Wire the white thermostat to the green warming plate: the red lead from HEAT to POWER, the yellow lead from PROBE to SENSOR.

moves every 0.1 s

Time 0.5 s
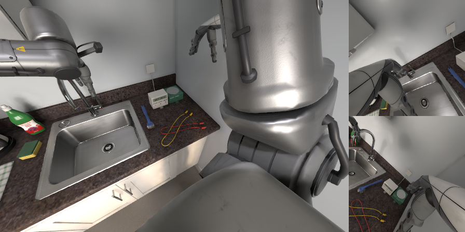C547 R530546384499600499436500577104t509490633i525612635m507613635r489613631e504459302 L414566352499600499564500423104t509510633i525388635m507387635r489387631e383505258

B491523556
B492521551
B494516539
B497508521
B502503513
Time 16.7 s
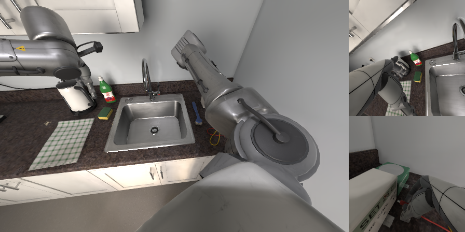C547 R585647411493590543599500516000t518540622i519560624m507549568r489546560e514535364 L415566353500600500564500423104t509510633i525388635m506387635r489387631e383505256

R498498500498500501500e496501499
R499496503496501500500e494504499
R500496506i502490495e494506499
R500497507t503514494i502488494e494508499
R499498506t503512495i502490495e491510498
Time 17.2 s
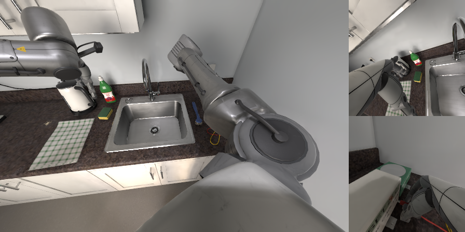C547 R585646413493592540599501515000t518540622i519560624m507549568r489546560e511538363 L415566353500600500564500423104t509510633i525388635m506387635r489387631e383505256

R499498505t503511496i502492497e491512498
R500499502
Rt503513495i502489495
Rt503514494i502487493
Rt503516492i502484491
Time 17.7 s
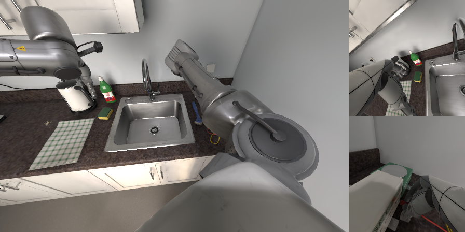C547 R585646415494592540599500515000t518540622i521560624m507549568r489546560e507542363 L415566353500600500564500423104t509510633i525388635m506387635r489387631e383505256

Rt504519490i503482489
R498499501t504521490i502480488e500501500
R498499503e497504499
R499499504e499506500
R498500505e500504500
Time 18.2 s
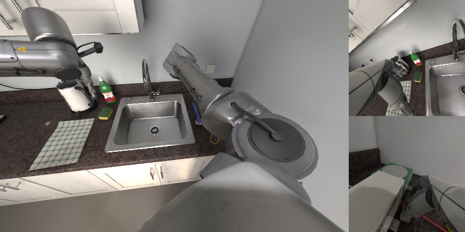C546 R585646416494592539599500515000t518540622i519560624m507549568r489546560e506544363 L415566353500600500564500423104t509510633i525388635m506387635r489387631e383505257

R498500506e500503500
R498500506e500503500
R498500506e500503500
R498500506e497504500
R498500505e499503500
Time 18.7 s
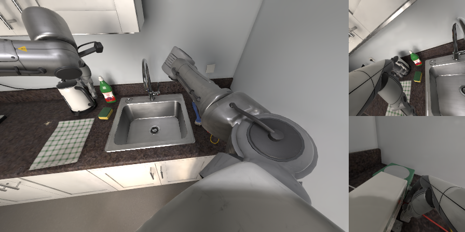C546 R584646419494592539599500515000t518540622i519560624m507549568r489546560e504547363 L415566353500600500564500423104t509510633i525388635m506387635r489387631e384505257

Re500501500
hold
hold
hold
hold
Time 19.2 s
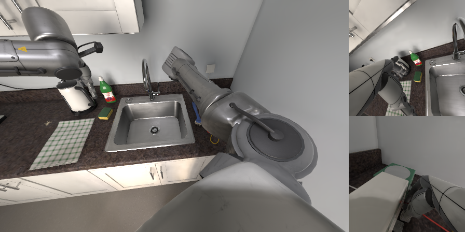C546 R584646419494592540599500515000t518540622i519560624m507549568r489546560e504547363 L415566353500600500564500423104t509510633i525388635m506387635r489387631e383505257

R498500502
R498500503e493508497
Rt502521490i504480487e493509497
Rt502521490
Rt502521490
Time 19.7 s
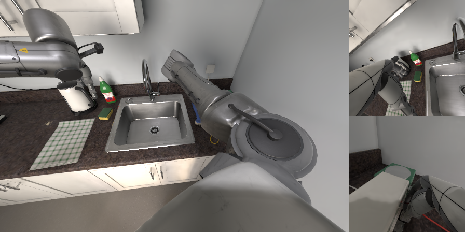C546 R584647419494592540599500515000t518540622i520560624m507549568r489546560e503549362 L415567353500600500564500423104t509510633i525388635m506387635r489387631e383506257

R499499502t502521490
Rt502521490
Rt502521490
Rt503521490
R498499502t503521490
R498499504t503521490i504480488e492512496
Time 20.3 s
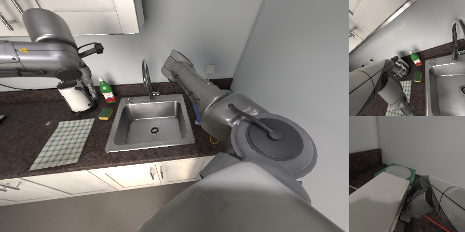C546 R584647419494592540599500514000t518540622i520560624m507549568r489546560e503549362 L415567353500600500564500423104t509510633i525388635m506387635r489387631e383506257

Rt503521490e492512496
Rt502521490
Rt502521490
Rt502521490
Rt502521490
R498499504t502521490
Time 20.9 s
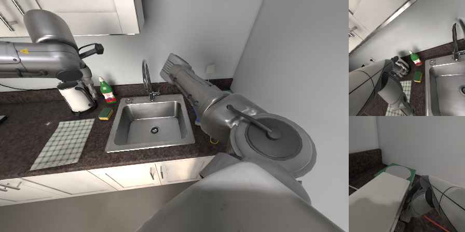C546 R584647420494592539599500514000t518540622i519560624m507549568r489546560e502552362 L415567353500600500564500423104t509510633i525388635m506387635r489387631e383506257

R498499506t502521490e493514496
Rt502521490e493514496
Rt502521490
Rt502521490
Rt502521490
Rt502521490
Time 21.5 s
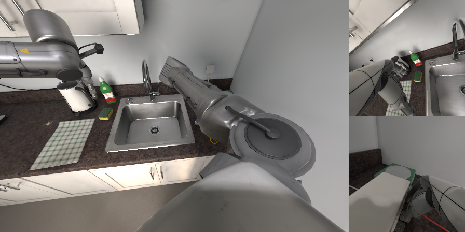C546 R584647420494592539599500514000t518540622i519560624m507549568r489546560e500554361 L415567353500600500564500423104t509510633i525388635m506387635r489387631e383506258

R499499503t502521490
R499499500t502521490e495507497
R499499498t502521490
R499499496t502521490
R499499496t502521490e497506498
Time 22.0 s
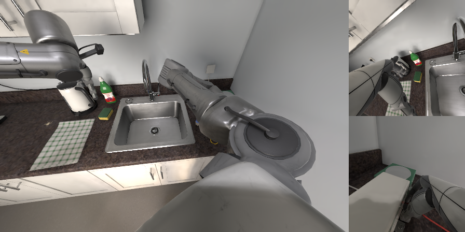C547 R584647419494591540599500515000t518540622i519560624m507549568r489546560e499556359 L415568353500600500564500423104t509510633i525388635m506387635r489387631e383506256

Rt502521490e497507498
R499499496500500500500t502521490
Rt502521490
Rt502521490
R500498497t502521490
Rt502521490
Rt502521490
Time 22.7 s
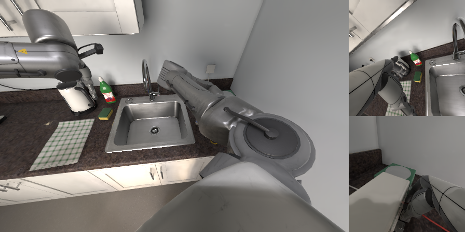C547 R584647419494592540599500515000t518540623i519560624m507549568r489546560e498557359 L415567353500600500564500423104t509510633i525388635m506387635r489387631e383506256

Rt502521490
R500498497t502521490
Rt502521490
Rt502521490
Rt502521490
Rt502520491
Rt501510496i502490495
R500499496t500499500i500499500e496508497
R499499496i500501500e494509496
Rt500499500
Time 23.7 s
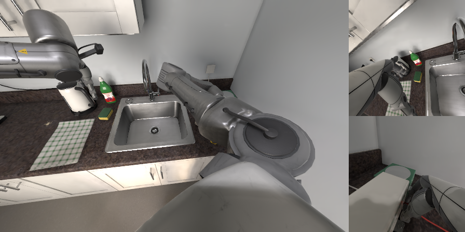C547 R584647418494591540599500514000t518539623i519561624m507549568r489546560e497558358 L415567353500600500564500423104t509510633i525388635m506387635r489387631e383506256

R500499497t500499500i500501500
Rt500498500i500501500
Rt499495500i499506500m500500501r500499501
Ri499508499m500499506r500498505
Ri499505499r500497507
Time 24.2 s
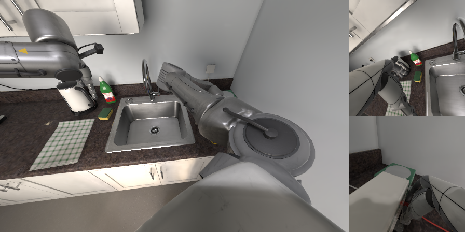C547 R584647418494592540599500515008t517534623i518568624m507548571r489545563e497558358 L415567353500600500564500423104t509510633i525388635m506387635r489387631e383506256

Ri500501500m500500506r500498507
Rm500500506r500500506
Rm500500502r500500504e496507497
R500498496m500500502e494513495
R501498495502501500500m500500502e494512495
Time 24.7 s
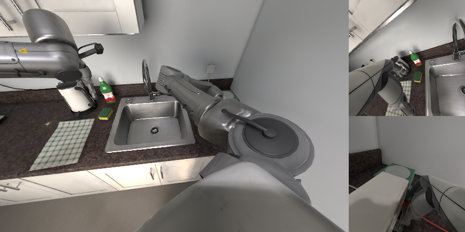C547 R584647418494591540599500514008t517534623i518568624m507547577r489543571e496561357 L415567353500600500564500423104t509510633i525388635m506387635r489387631e383506256

R501500494503502500500e494511495
R501501493502502500500m500500502e495512495
R500502494502501500500e495512495
R500502495m500500501e496512495
R501502496501501500500e497510496
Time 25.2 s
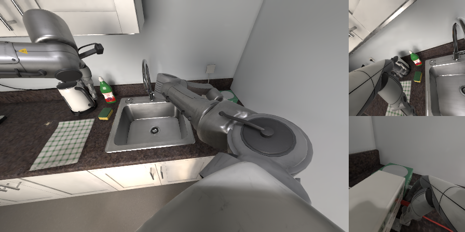C547 R584649416495590543599499512008t517534623i518568624m507547580r489543571e493567354 L415567353500600500564500423104t509510633i525388635m506387635r489387631e383506256

hold
hold
hold
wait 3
R500498496
hold
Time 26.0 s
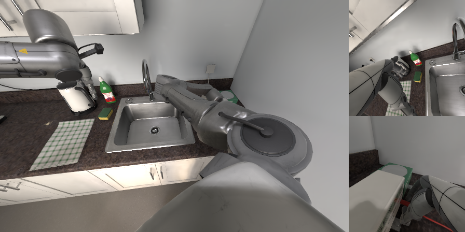C547 R584648416495590544599499511008t517534623i518568624m507547580r489543571e493568354 L415567353500600500564500423104t509510633i525388635m506387635r489387631e383506256

hold
Rt500502500i500499500
Rt501505500i500496500
Rt501506500i500495500
Rt501506500i501494500
Rt501502500i501494500
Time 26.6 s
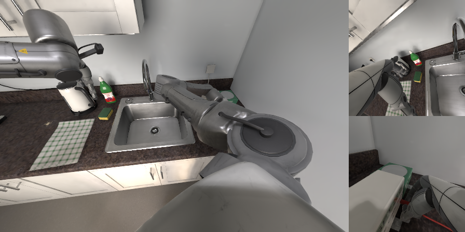C547 R584648416495590544599499511000t518539623i519563625m507547580r489543571e493568354 L415567353500600500564500423104t509510633i525388635m506387635r489387631e383506256

Rt500503499i500498499
Rt501511496i501491495m500500498r500501499
Rt502519492i503484490m500500496r500500497
Rt502522490i504480488r500500497
Rt502521490m500500497r500500497
Rt502521490i504480488m500500497r500500497
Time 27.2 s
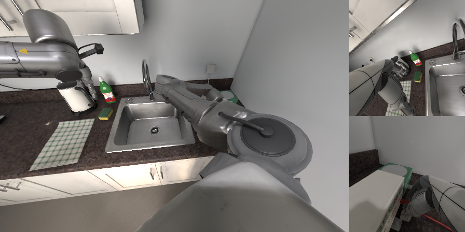C547 R584649416495590544599500511000t518541622i520563624m507547576r489543568e493568354 L415567353500600500564500423104t509510633i525388635m506387635r489387631e383506256

Rt502521490m500500497r500500497
Rt502521491m500500497r500500497
Rt502521491m500500497r500501497
R500498499t502520491m500500497r500501497
R500498501t502520491m500500497e500504499
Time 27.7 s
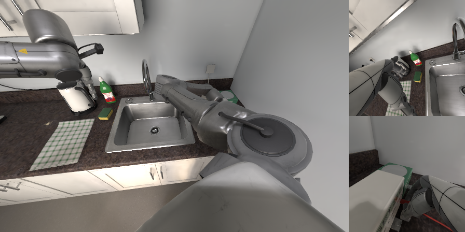C547 R584649416496590544599500511000t518541622i520563623m507547571r489544563e493568354 L415567353500600500564500423104t509510633i525388635m506387635r489387631e383506256

R500498503t502521490m500501497r500501498e499509497
R499498504t502521491e500511497
R499499505t502521491r500501499e500510497
R499499507t502521491r500501499e500510497
Rt502521491e500508498
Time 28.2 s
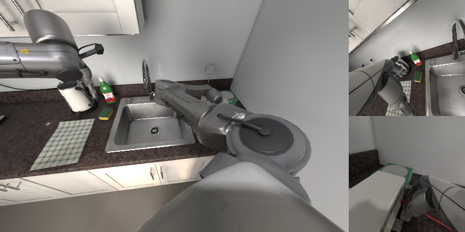C546 R584649418495590543599500511000t518541622i520562623m507548568r489546560e492573353 L415567353500600500564500423104t509510633i525388635m506387635r489387631e383506257

Rt502521491
Rt502521491
Rt502521491
Rt502521491
R499499504t502521491
R500499502t502521491
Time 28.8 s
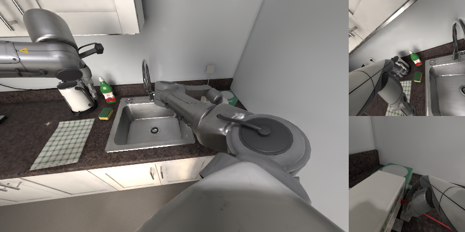C546 R584648418496590544599499511000t518541622i520563623m507548568r489546560e492573353 L415567353500600500564500423104t509510633i525388635m506387635r489387631e383506257

R500498499t502521491
R500498497t502521491
R500499497t502521491
Rt502521491
Rt502521491
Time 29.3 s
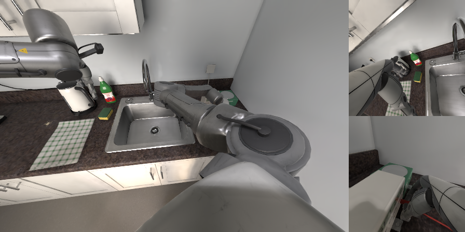C547 R584648416495590544599500511000t518541622i520563623m507548568r489546560e491573351 L415567353500600500564500423104t509510633i525388635m506387635r489387631e383506256

Rt502521491
Rt502520491i503481489
R500498498t501510496i501490495
Rt500499500i501500500
Ri501500500
Ri501500500
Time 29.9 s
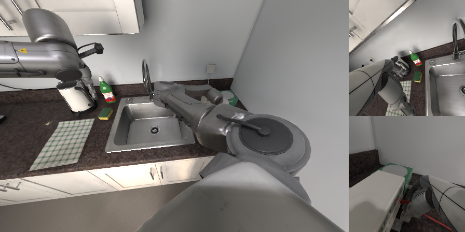C547 R584648416495590544599500511001t518539622i520564624m507548568r489546560e491573351 L415567353500600500564500423104t509510633i525388635m506387635r489387631e383506256

Rt500500499i500500499
Rt500499500i500501500
Rt499497500i499503500
Ri499503500
Ri500502500m500500501r500500501
Rt500498500i500499500m500499506r500498505
Rr500499506
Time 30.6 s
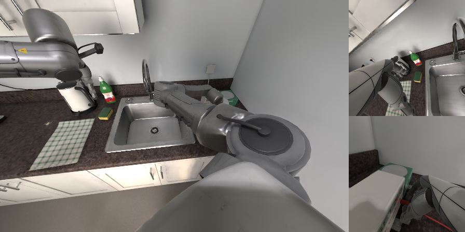C547 R584648416495590544599500511006t517536622i519568624m507548570r489546562e491573351 L415567353500600500564500423104t509510633i525388635m506387635r489387631e383506256

Ri499499500m500500507r500499506
R500498498m500500506r500499506
Rm500500505
Rr500499503
R500498498m499500502
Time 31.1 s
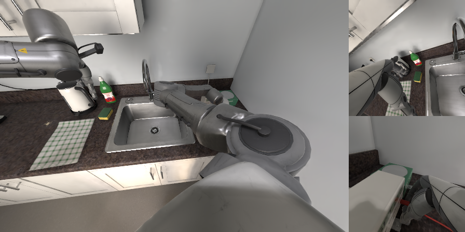C547 R584648416495590544599500511006t517535622i519567624m507547579r489543571e491573351 L415567353500600500564500423104t509510633i525388635m506387635r489387631e383506256

R501492496r500500501
R502484492m500500501
R503477485500503500500
R505473478500507501500
R507474473500511500500
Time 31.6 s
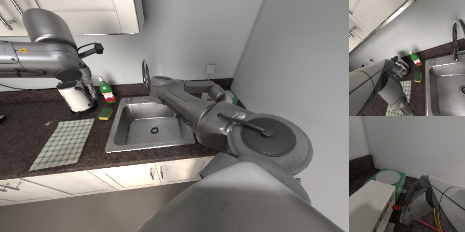C547 R586638409498590544600500504006t517535622i519567624m507547580r489544571e488568351 L415567353500600500564500423104t509510633i525388635m506387635r489387631e383505256

R508478471500515500500
R509482470500517500500
R511485469499518500500
R512488468499518500500
R513491467500518500500
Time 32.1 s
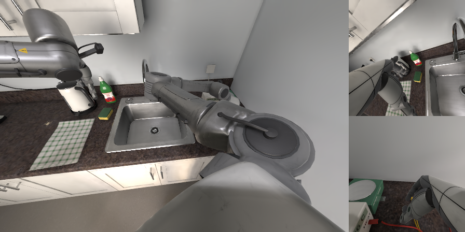C547 R592630393512590542596500473006t517535622i519567624m507547580r489544571e484563349 L415567353500600500564500423104t509510633i525388635m506387635r489387631e384506256

R514493467500518500500e497512495
R515494467499518500500e500512497
R516496468499518500500e503513499
R516498468500518499500e505513500
R516499469500518499500e505514500
